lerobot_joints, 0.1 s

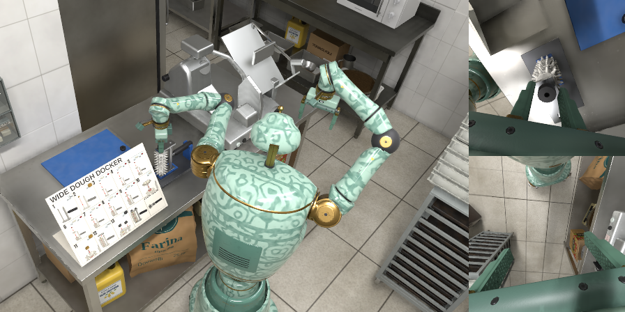R joints 158 22 -92 87 -91 141 -161, 338 -85 458, 0 0 -100, 0 100 0, 110. L joints 106 7 67 138 -67 -125 -160, 165 481 191, 0 1 -100, 83 56 0, 35. Torso joints 267. Base. Camera -979 -215 1498, 67 22 -71, 40 -91 11
{"right_j1.pos": 157.8, "right_j2.pos": 22.5, "right_j3.pos": -91.8, "right_j4.pos": 87.3, "right_j5.pos": -90.9, "right_j6.pos": 141.5, "right_j7.pos": -160.9, "right_grip.pos": 100, "left_j1.pos": 106.1, "left_j2.pos": 7.3, "left_j3.pos": 66.9, "left_j4.pos": 137.9, "left_j5.pos": -66.5, "left_j6.pos": -124.9, "left_j7.pos": -160.1, "left_grip.pos": 32, "t1.pos": 267.0, "forward.pos": 0.0, "left.pos": 0.0, "turn_left.pos": 0.0}

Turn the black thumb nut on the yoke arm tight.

{"right_j1.pos": 157.8, "right_j2.pos": 22.5, "right_j3.pos": -91.8, "right_j4.pos": 87.3, "right_j5.pos": -90.9, "right_j6.pos": 141.5, "right_j7.pos": -160.8, "right_grip.pos": 100, "left_j1.pos": 108.4, "left_j2.pos": 6.3, "left_j3.pos": 67.9, "left_j4.pos": 137.9, "left_j5.pos": -69.6, "left_j6.pos": -120.8, "left_j7.pos": -138.5, "left_grip.pos": 32, "t1.pos": 267.0, "forward.pos": 0.0, "left.pos": 0.0, "turn_left.pos": 0.0}
